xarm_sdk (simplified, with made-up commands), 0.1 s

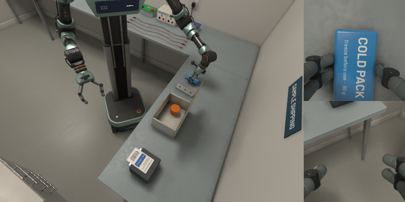R 448 -229 170, 68 18 -71, 26 -97 0, 78, tips 0 -48 145, 12 47 147, -12 47 147. L 345 487 20, -18 -9 -98, -45 89 0, 54, tips 0 36 145, 12 -35 147, -12 -35 147. Base. Camera 1029 -156 882, -53 25 -81, 33 94 7
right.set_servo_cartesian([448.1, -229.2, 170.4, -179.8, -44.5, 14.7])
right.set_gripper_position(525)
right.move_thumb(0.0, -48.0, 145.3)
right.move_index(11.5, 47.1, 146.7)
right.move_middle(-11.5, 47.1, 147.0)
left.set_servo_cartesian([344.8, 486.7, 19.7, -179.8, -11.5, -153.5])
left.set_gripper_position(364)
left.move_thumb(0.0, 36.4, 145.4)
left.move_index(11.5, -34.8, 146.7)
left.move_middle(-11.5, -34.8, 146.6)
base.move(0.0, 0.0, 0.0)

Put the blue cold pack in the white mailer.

right.set_servo_cartesian([448.2, -229.3, 170.3, -179.8, -44.5, 14.7])
right.set_gripper_position(529)
right.move_thumb(0.0, -48.2, 145.3)
right.move_index(11.5, 47.4, 146.7)
right.move_middle(-11.5, 47.4, 147.0)
left.set_servo_cartesian([344.6, 487.0, 23.1, -179.8, -11.4, -153.5])
left.set_gripper_position(259)
left.move_thumb(0.0, 25.0, 143.6)
left.move_index(11.5, -25.9, 145.2)
left.move_middle(-11.5, -25.9, 145.1)
